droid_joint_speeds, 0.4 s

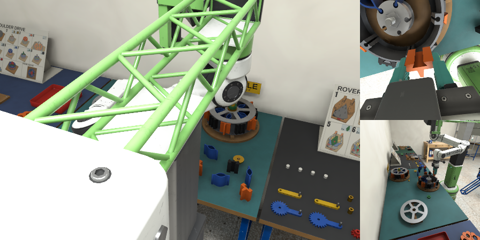R joints -139 79 109 125 -70 -81 17, 404 297 153, 1 0 -100, -12 -99 0, 45. Torso joints 539. Base. Camera -443 -203 984, 73 31 -60, 39 -92 0

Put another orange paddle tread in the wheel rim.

[-0.19, -0.01, 0.03, -0.19, -0.02, 0.08, 0.07, 0.65, 0.000, 0.000, 0.000, 0.000]
